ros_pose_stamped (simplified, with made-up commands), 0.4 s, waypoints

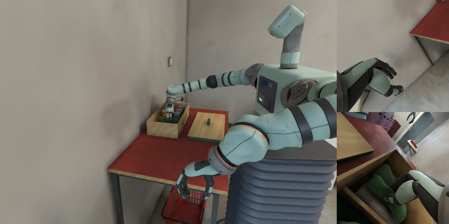R 528 -365 60, 0 1 -100, 17 99 1, 6, tips 12 25 105, 18 43 106, 4 44 106. L 406 469 210, 0 0 -100, -98 20 0, 30, tips 13 -18 105, 18 -60 105, 3 -60 105. Base. Camera 442 850 564, 8 -94 -34, -100 -8 0
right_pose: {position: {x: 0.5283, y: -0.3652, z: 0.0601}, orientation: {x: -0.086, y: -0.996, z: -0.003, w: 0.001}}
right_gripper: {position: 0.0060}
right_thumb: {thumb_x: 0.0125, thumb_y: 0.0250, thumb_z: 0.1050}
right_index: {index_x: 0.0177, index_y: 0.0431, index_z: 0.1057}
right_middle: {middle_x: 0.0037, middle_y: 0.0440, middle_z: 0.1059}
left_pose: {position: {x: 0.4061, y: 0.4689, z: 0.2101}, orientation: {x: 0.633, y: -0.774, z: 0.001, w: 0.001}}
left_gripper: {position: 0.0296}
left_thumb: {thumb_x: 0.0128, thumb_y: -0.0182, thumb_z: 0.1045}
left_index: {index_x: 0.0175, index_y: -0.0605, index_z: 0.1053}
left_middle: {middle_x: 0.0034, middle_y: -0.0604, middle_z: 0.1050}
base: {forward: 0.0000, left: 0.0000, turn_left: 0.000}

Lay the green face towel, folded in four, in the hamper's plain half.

right_pose: {position: {x: 0.5284, y: -0.3650, z: 0.0603}, orientation: {x: -0.087, y: -0.996, z: -0.001, w: 0.001}}
right_gripper: {position: 0.0429}
right_thumb: {thumb_x: 0.0126, thumb_y: 0.0122, thumb_z: 0.1043}
right_index: {index_x: 0.0180, index_y: 0.0667, index_z: 0.1047}
right_middle: {middle_x: 0.0034, middle_y: 0.0654, middle_z: 0.1054}
left_pose: {position: {x: 0.4062, y: 0.4690, z: 0.2100}, orientation: {x: 0.633, y: -0.774, z: 0.001, w: 0.001}}
left_gripper: {position: 0.0301}
left_thumb: {thumb_x: 0.0129, thumb_y: -0.0186, thumb_z: 0.1043}
left_index: {index_x: 0.0176, index_y: -0.0600, index_z: 0.1051}
left_middle: {middle_x: 0.0034, middle_y: -0.0606, middle_z: 0.1051}
